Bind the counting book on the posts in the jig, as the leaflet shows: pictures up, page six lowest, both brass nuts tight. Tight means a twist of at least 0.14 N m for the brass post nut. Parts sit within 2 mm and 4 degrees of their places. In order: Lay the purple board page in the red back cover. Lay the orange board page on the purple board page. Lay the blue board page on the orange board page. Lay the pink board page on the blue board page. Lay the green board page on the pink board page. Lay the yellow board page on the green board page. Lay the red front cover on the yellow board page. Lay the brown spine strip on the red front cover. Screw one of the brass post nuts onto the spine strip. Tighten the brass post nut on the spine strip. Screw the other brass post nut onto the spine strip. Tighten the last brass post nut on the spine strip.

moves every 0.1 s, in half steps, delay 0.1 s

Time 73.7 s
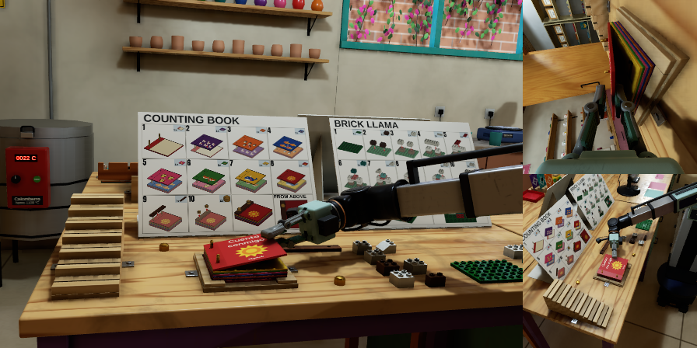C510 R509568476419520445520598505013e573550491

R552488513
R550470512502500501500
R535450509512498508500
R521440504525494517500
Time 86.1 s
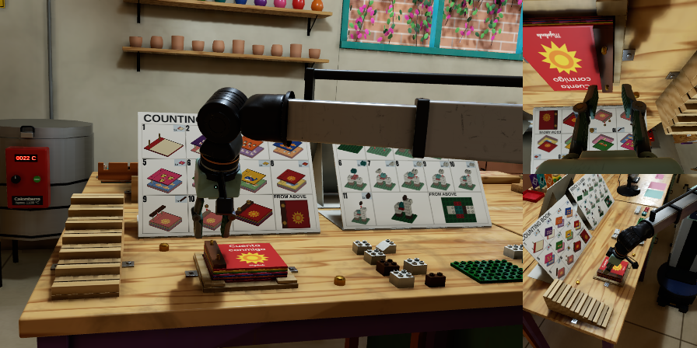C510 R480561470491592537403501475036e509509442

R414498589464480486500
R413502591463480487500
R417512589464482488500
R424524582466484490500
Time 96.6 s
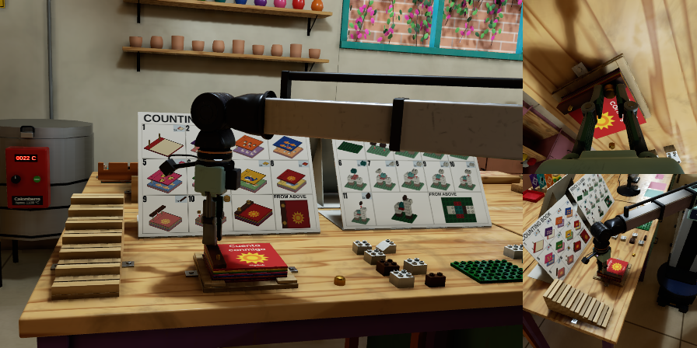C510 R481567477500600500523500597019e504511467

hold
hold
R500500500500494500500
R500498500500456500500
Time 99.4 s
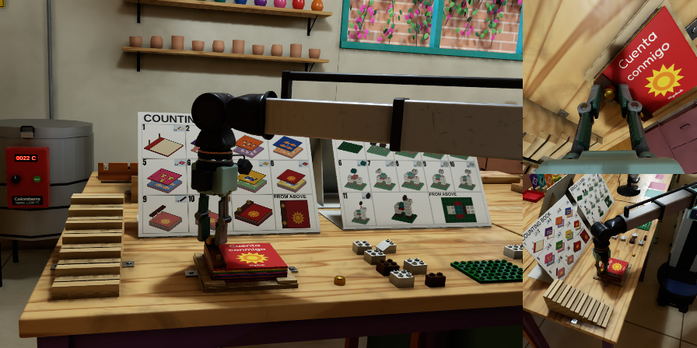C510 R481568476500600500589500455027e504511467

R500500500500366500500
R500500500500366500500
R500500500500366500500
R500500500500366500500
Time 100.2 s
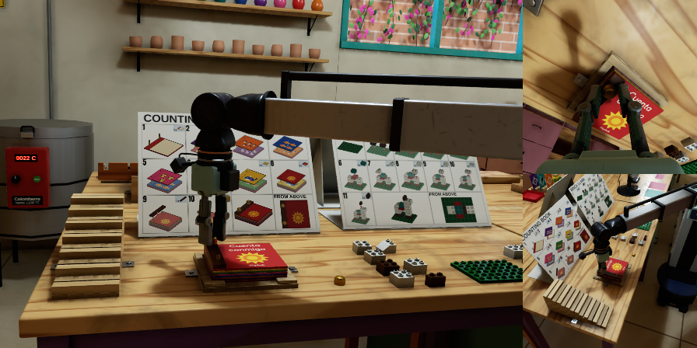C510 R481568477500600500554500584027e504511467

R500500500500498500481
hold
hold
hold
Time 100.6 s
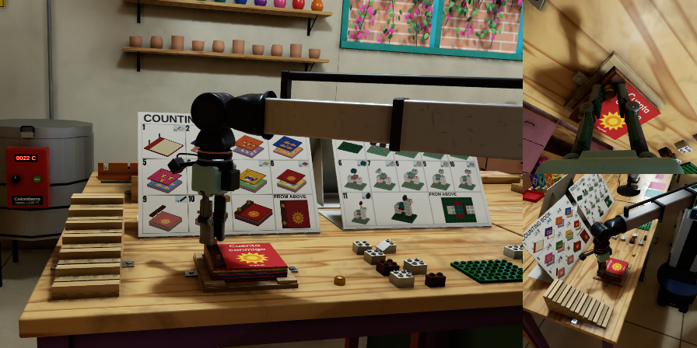C510 R481567476500600500551500586019e504511467

hold
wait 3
R500500500500544500500
R500500500500588500500
R500500500500622500500
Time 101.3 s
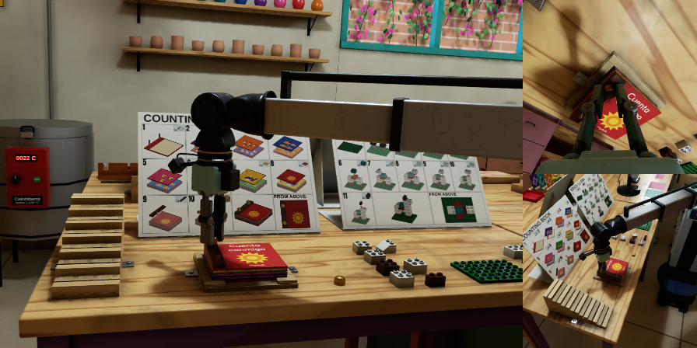C510 R481568476500600500555500583018e504511467

R500500500500632500500
R500500500500634500500
R500500500500634500500
R500500500500634500500
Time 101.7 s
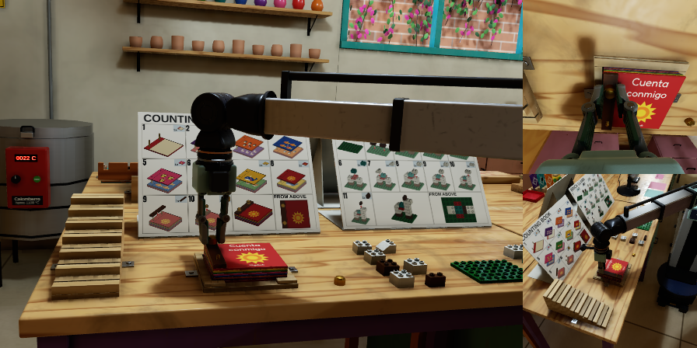C510 R481568476500600500597500523018e504511467

R500500500500634500500
R500500500500634500500
R502500501500634500500
R502500501500634500500
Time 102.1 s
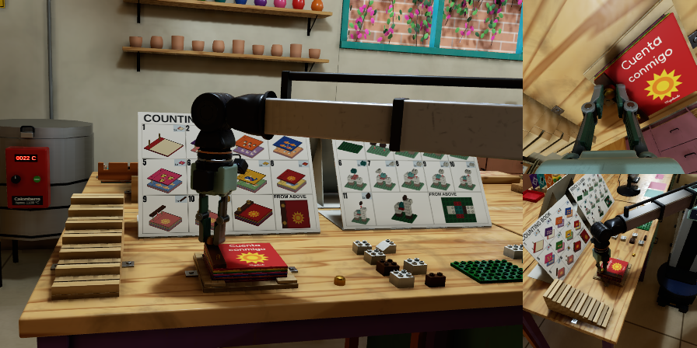C510 R481568476500600500585500447018e504511467

R502500501500634500500
R502500501500634500500
R503500499500634500500
R501500498500634500500
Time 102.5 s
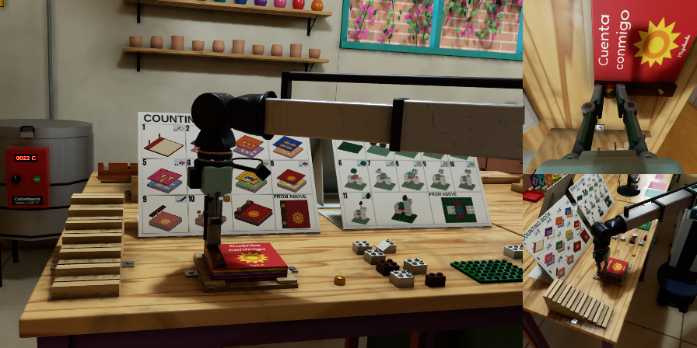C510 R481568477500600500521500402018e504511467

R501500498500634500500
R503500499500634500500
R503500499500634500500
R503500499500634500500
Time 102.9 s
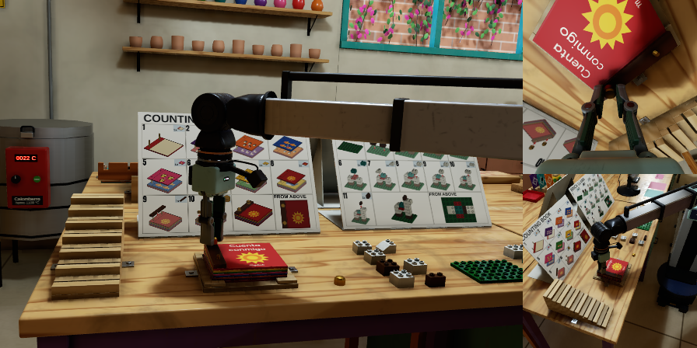C510 R481568477500600500445500417018e504511467

R501500498500634500500
R501500498500634500500
R501500498500634500500
R501500498500634500500
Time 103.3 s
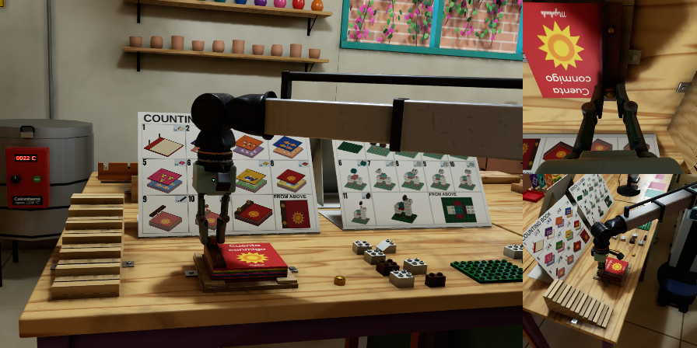C510 R481568477500600501402500481018e504511467

R501500498500634500500
R500500500500634500500
R500500500500634500500
R500500500500634500500
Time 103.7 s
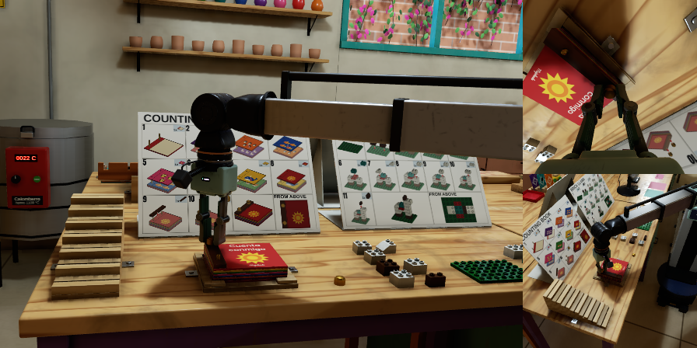C510 R481568477500600501418500557018e504511467

R500500500500634500500
R500500500500634500500
R500500500500628500500
R500500500500590500500
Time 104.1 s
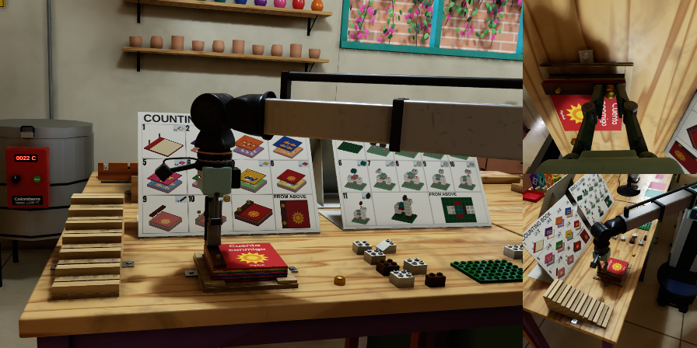C510 R481568476500600500484500599018e504511467

R500500500500548500500
hold
hold
hold
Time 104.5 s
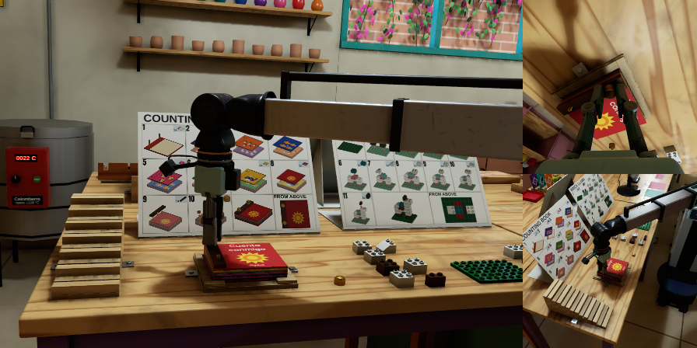C510 R481568476500600500524500597018e504511467

R500500500500500500510
R500500500500500500508
hold
hold
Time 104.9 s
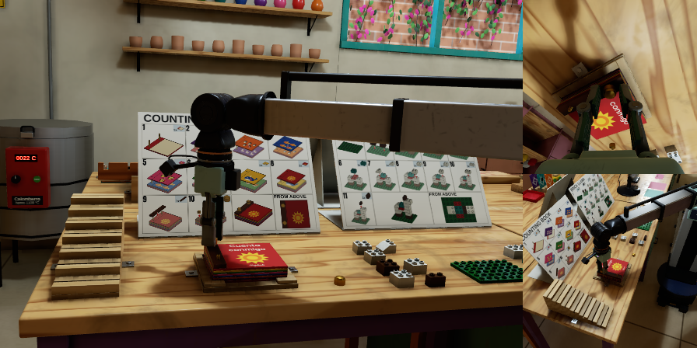C510 R481568476500600500524500597029e504511467

R500500500500492500500
R500500500500456500500
R500500500500412500500
R500500500500380500500
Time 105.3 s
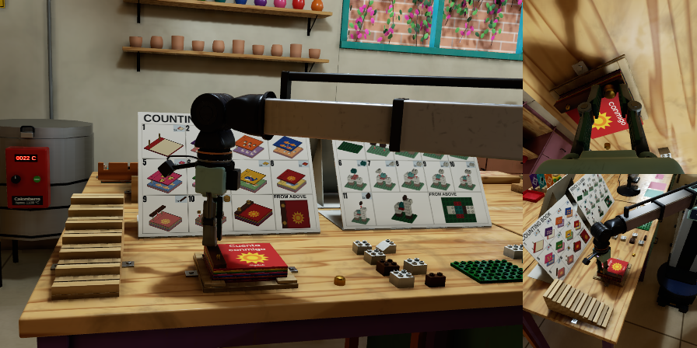C510 R481568476500600500511500599027e504511467

R500500500500370500500
R500500500500368500500
R500500500500366500500
R500500500500366500500
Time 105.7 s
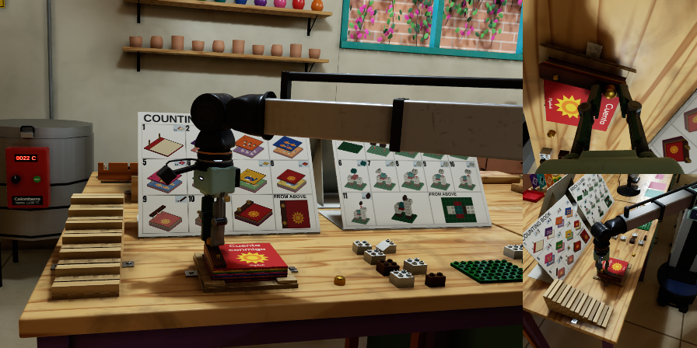C510 R481568476500600500439500579027e504511467

R500500500500366500500
R500500500500366500500
R500500500498366499500
R500500500498366499500
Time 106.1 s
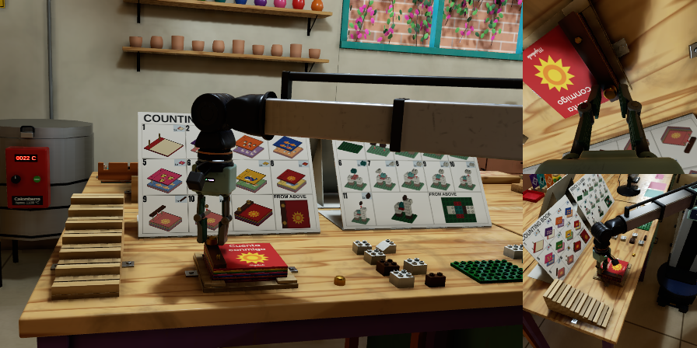C510 R481568476500600501401500511027e504511467

R499500502500366500500
R500500500500366500500
R500500500500366500500
R500500500500366500500
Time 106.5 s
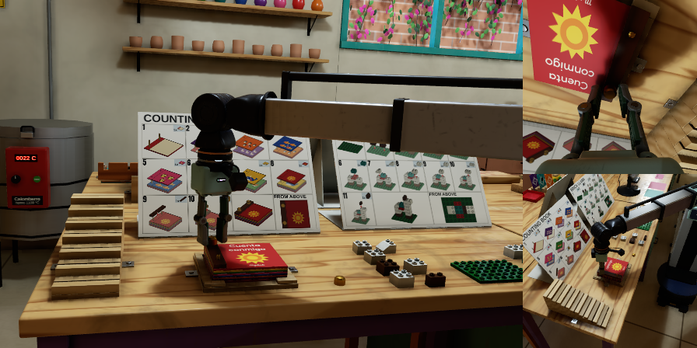C510 R481568476500600500422500437027e504511467

R500500500500366500500
R500500500500366500500
R500500500500366500500
R500500500500366500500
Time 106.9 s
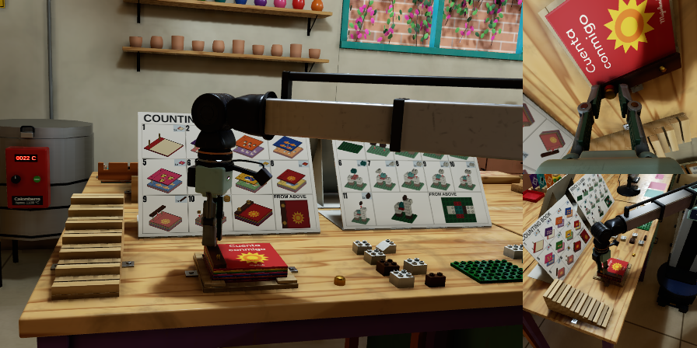C510 R481568476500600500491500400027e504511467

R500500500500366500500
R500500500500366500500
R500500500500366500500
R500500500500366500500
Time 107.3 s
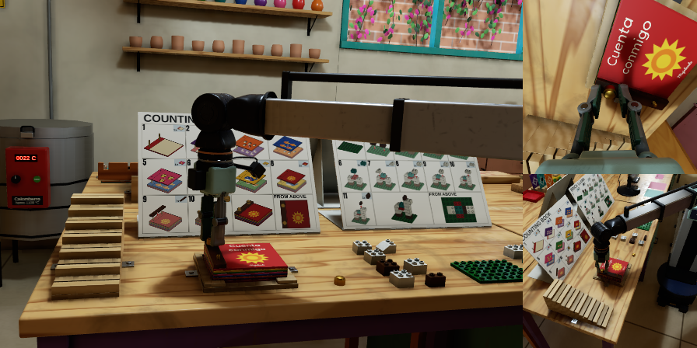C510 R481568476500600500565500424027e504511467

R500500500500366500500
R500500500500366500500
R500500500500366500500
R500500500500366500500
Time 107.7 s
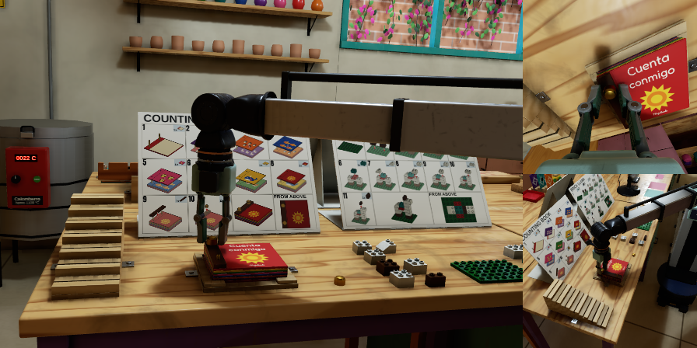C510 R481568476500600500600500494027e504511467

R500500500500366500500
R500500500500366500500
R500500500500374500500
R500500500500410500500
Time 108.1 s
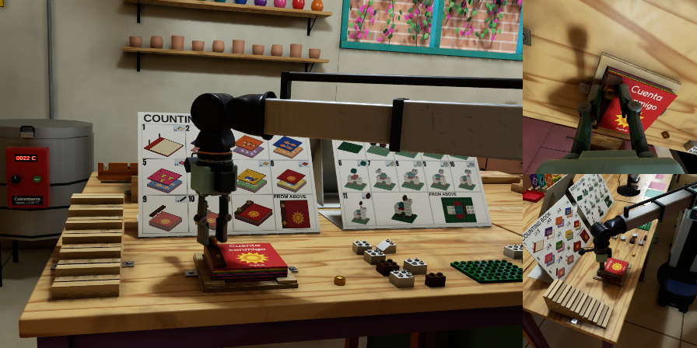C510 R481568476500600500574500567027e504511467

hold
hold
R500500500500498500482
hold
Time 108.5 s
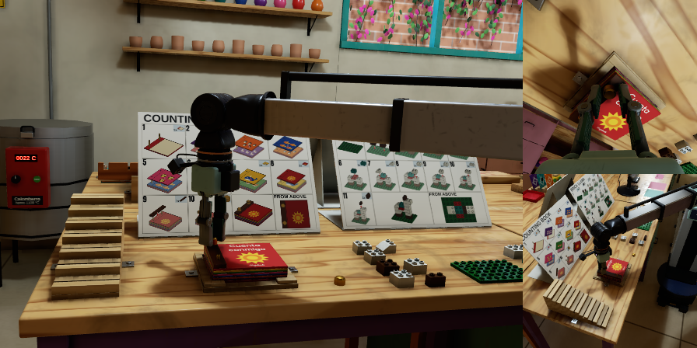C510 R481568476500600500551500586027e504511467

hold
hold
hold
hold
R500500500500544500500
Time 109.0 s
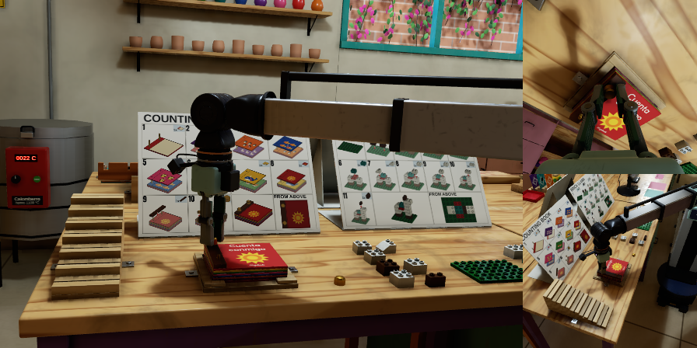C510 R481568476500600500551500586019e504511467

R500500500500588500500
R500500500500622500500
R500500500500632500500
R500500500500634500500
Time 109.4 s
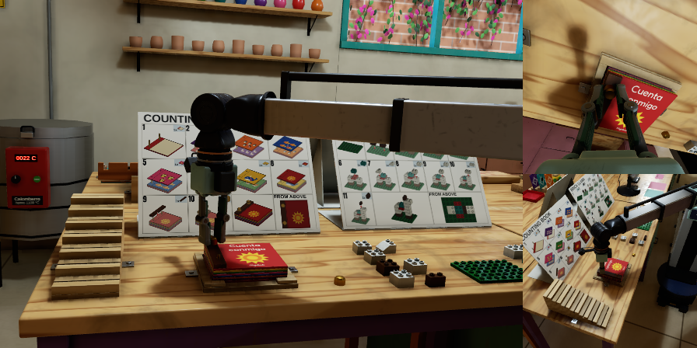C510 R481568476500600500586500551019e504511467

R500500500500634500500
R500500500500634500500
R500500500500634500500
R500500500500634500500
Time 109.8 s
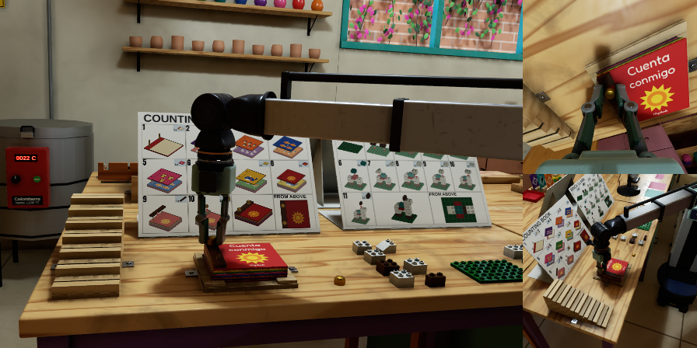C510 R481568476500600500597500474019e504511467

R500500500500634500500
R500500500500634500500
R500500500500634500500
R500500500500634500500
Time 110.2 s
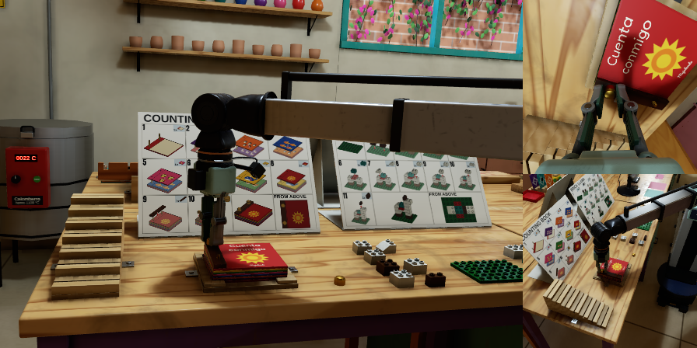C510 R481568476500600500549500413019e504511467

R500500500500634500500
R500500500500634500500
R500500500500634500500
R500500500500634500500
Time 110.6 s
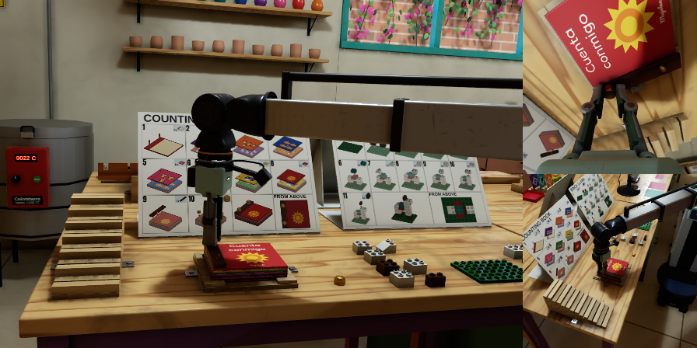C510 R481568476500600500472500404019e504511467

R500500500500634500500
R500500500500634500500
R500500500500634500500
R500500500500634500500
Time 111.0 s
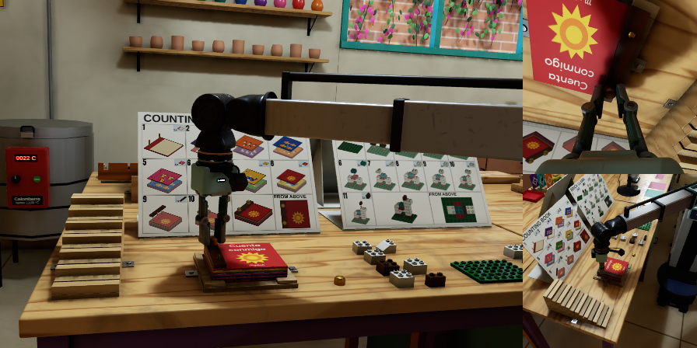C510 R481568476500600500412500453019e504511467

R500500500500634500500
R500500500500634500500
R500500500500634500500
R500500500500634500500
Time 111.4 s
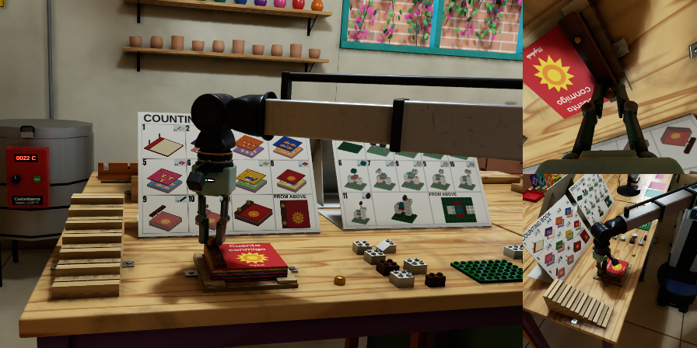C510 R481568476500600500405500531019e504511467

R500500500500634500500
R500500500500634500500
R500500500500634500500
R500500500500634500500
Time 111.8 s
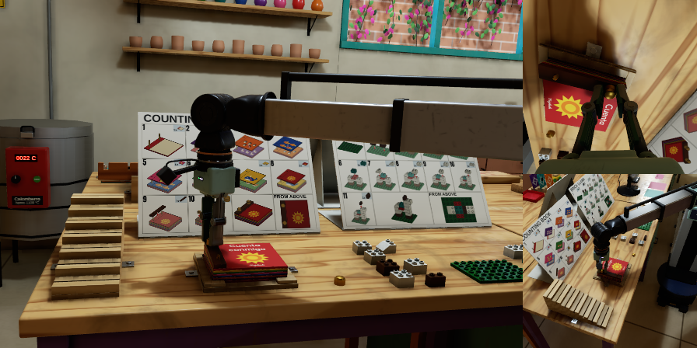C510 R481568476500600500455500589019e504511467

R500500500500628500500
R500500500500590500500
R500500500500548500500
hold
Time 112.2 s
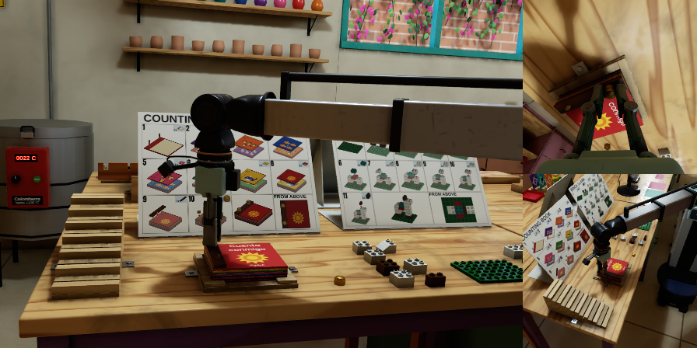C510 R481568476500600500521500598019e504511467

hold
hold
R500500500500500500510
R500500500500500500508
hold
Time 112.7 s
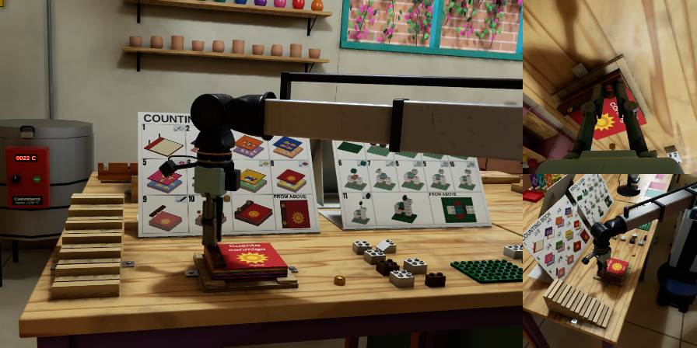C510 R481568476500600500524500597019e504511467

hold
R500500500500492500500
R500500500500456500500
R500500500500412500500
